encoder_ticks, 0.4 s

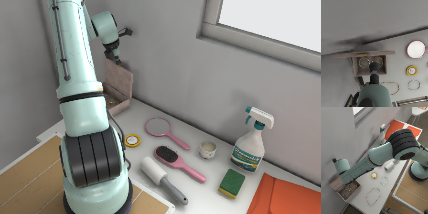R joints -54 41 -11 99 -14 31 58, 768 303 221, 30 -5 -95, -1 -100 5, 40. Camera 16 -364 814, 66 39 -64, 55 -83 6
1431,2518,1920,3178,1885,2396,2712,40

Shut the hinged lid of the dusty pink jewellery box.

1417,2596,1858,3146,1849,2316,2739,40
